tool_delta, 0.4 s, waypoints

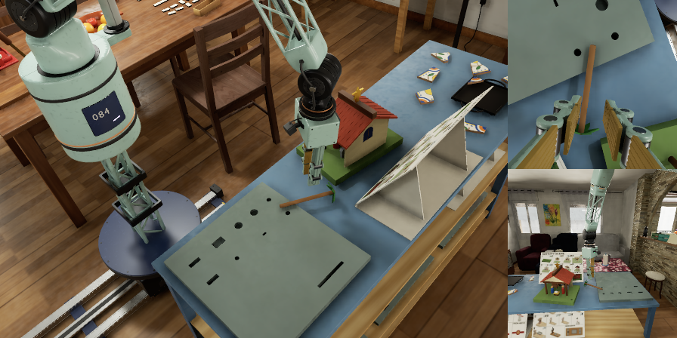R 60 933 863, -8 100 3, -22 -4 97, 34. Camera 1064, -8 72 69, 99 11 0

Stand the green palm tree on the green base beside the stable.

R504489559504498501500
